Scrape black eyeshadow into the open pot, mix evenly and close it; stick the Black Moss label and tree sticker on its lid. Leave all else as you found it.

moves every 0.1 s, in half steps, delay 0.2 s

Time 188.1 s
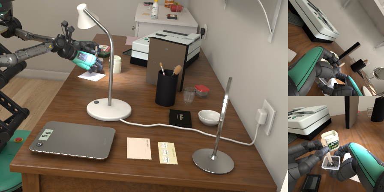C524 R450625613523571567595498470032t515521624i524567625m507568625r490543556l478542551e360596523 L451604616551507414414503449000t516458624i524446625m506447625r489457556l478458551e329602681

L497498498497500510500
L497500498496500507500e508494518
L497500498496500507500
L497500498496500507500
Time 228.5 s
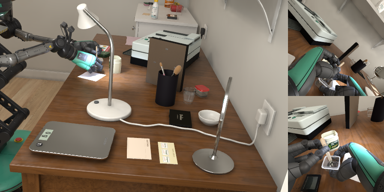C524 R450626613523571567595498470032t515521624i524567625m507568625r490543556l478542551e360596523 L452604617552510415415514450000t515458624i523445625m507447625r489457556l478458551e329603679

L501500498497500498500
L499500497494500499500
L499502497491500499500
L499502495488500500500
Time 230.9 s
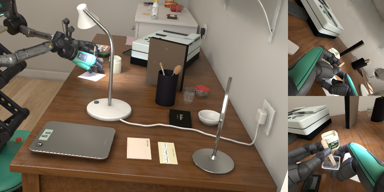C524 R450625613523571567595498470032t515521624i524567625m507568625r490543556l478542551e360596523 L449604615550507414415490449000t515458624i523446625m507447625r489457556l478458551e333599690

L501498503508500498500
L502498501506500494500
L502496501502500492500
L503498502501500491500
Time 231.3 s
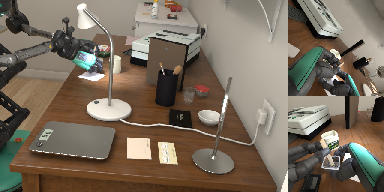C524 R450625613523571567595498470032t515521624i524567625m507568625r490543556l478542551e360596523 L449604616550512414414494449000t515458624i523446625m507447625r489457556l478458551e335598693

L504498500501500491500
hold
hold
hold
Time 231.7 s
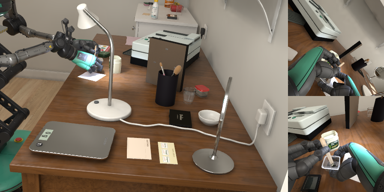C524 R450625613523571567595498470032t515521624i524567625m507568625r490543556l478542551e360596523 L450603616551510414414499449000t515458624i523446625m507447625r489457556l478458551e332600689

hold
hold
hold
hold
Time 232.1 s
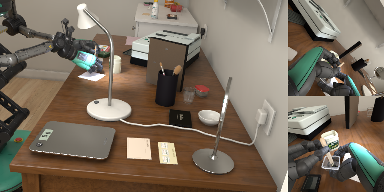C524 R450625613523571567595498470032t515521624i524567625m507568625r490543556l478542551e360596523 L450603616551510414414499449000t515458624i523445625m507447625r489457556l478458551e332600688

hold
hold
Lt499484493i499508497
hold
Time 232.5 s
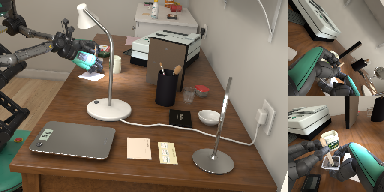C524 R450625613523571567595498470032t515521624i524567625m507568625r490543556l478542551e360596523 L450603616551510414414499449000t515458624i523446625m507447625r489457556l478458551e332600688

hold
hold
hold
hold
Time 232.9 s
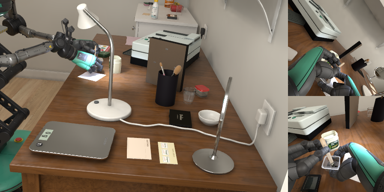C524 R450625613523571567595498470032t515521624i524567625m507568625r490543556l478542551e360596523 L450603616551510414414499449000t515458624i524446625m507447625r489457556l478458551e332600688

hold
hold
hold
hold
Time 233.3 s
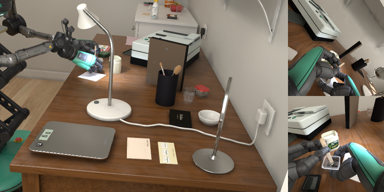C524 R450625613523571567595498470032t515521624i524567625m507568625r490543556l478542551e360596523 L450603616551510414414499449000t515458624i524446625m507447625r489457556l478458551e332600688

hold
hold
hold
hold
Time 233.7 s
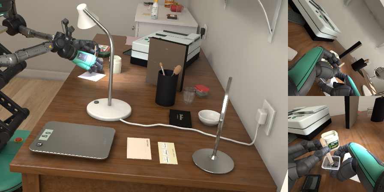C524 R450625613523571567595498470032t515521624i524567625m507568625r490543556l478542551e360596523 L450603616551510414414499449000t515458624i524446625m507447625r489457556l478458551e332600688

hold
Lt501484494i498506498
hold
hold
